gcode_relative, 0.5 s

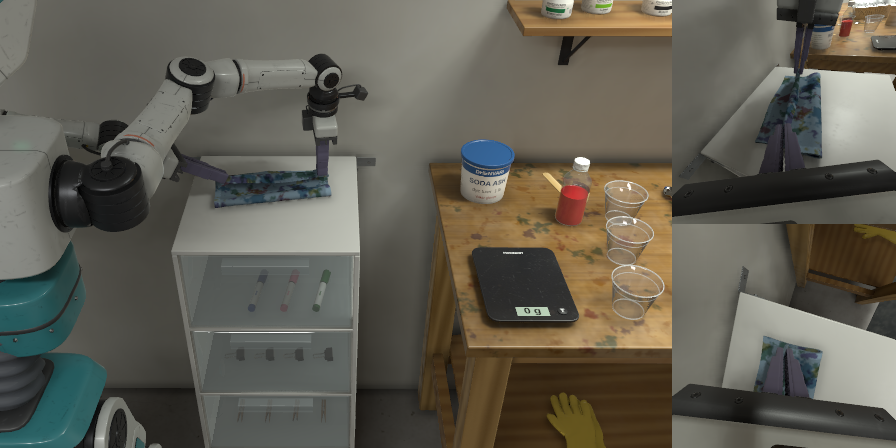R 562 -542 256, 16 3 -99, -98 -14 -16, 5. L 519 -312 261, 37 -73 -57, -89 -45 1, 4. Camera -826 -576 1095, 81 0 -58, 0 -100 0

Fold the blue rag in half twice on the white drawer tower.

T1 G91 G1 X2.7 Y0.4 Z-5.3 A0.0 B-0.4 C0.0 S43.7
T2 G91 G1 X2.5 Y0.8 Z-5.8 A0.2 B0.3 C0.1 S40.1
